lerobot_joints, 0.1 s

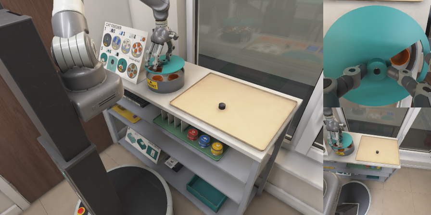R joints -54 46 -61 114 33 64 134, 535 54 152, -4 0 -100, -100 9 4, 33, tips 0 -29 175, 30 94 176, 0 27 177, -30 95 176. Torso joints 824. Base. Camera -212 -649 649, 54 56 -63, 66 -75 -9
{"j1.pos": -54.0, "j2.pos": 45.6, "j3.pos": -60.6, "j4.pos": 114.1, "j5.pos": 32.5, "j6.pos": 63.9, "j7.pos": 134.1, "grip.pos": 22, "thumb_x.pos": 0.0, "thumb_y.pos": -29.5, "thumb_z.pos": 175.1, "index_x.pos": 30.3, "index_y.pos": 94.1, "index_z.pos": 176.4, "middle_x.pos": 0.0, "middle_y.pos": 26.7, "middle_z.pos": 177.0, "ring_x.pos": -30.3, "ring_y.pos": 94.8, "ring_z.pos": 176.0, "t1.pos": 824.5, "forward.pos": 0.0, "left.pos": 0.0, "turn_left.pos": 0.0}

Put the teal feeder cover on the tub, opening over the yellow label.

{"j1.pos": -53.5, "j2.pos": 45.9, "j3.pos": -60.1, "j4.pos": 114.2, "j5.pos": 33.1, "j6.pos": 63.4, "j7.pos": 133.6, "grip.pos": 12, "thumb_x.pos": 0.0, "thumb_y.pos": -3.5, "thumb_z.pos": 165.1, "index_x.pos": 30.3, "index_y.pos": 94.0, "index_z.pos": 176.4, "middle_x.pos": 0.0, "middle_y.pos": -13.3, "middle_z.pos": 158.8, "ring_x.pos": -30.3, "ring_y.pos": 94.7, "ring_z.pos": 176.1, "t1.pos": 824.3, "forward.pos": 0.0, "left.pos": 0.0, "turn_left.pos": 0.0}
